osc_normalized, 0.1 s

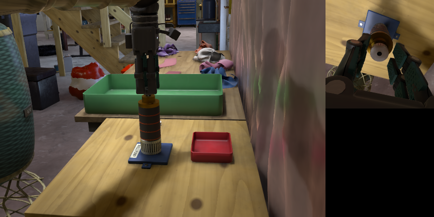R 605 -196 203, -1 0 -100, -12 -99 0, 42. Base. Camera 645 -1019 418, 0 95 -33, 100 -1 -4

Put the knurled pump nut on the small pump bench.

[0.002, 0.003, 0.000, 0.003, 0.000, -0.319, 0.24, 0.000, 0.000, 0.000]
